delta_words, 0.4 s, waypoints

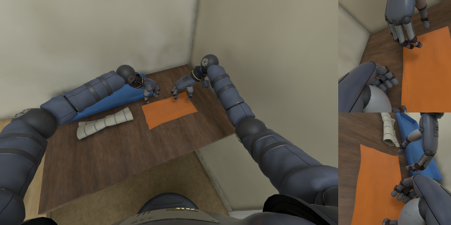R 71 539 497, 4 100 -3, -99 4 9, 46, tips 15 16 124, 21 77 125, 4 77 125, -12 78 122, -28 79 109. L -91 538 498, -1 100 -5, -62 -4 -78, 46, tips 15 -16 124, 21 -77 125, 4 -78 125, -12 -78 122, -28 -79 109. Base. Head -5 53. Camera 606, 0 80 60, 100 0 0

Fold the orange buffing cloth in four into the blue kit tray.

R left 1 down 1 near 28 tipaway 1 ccw 28 tipleft 3 close 1t500500500i500500500m500500500r500500500l500500500 L right 13 down 1 tipaway 3 cw 28 tipright 1 close 1t500500500i500500499m500500500r500500500l500500500 B500500500
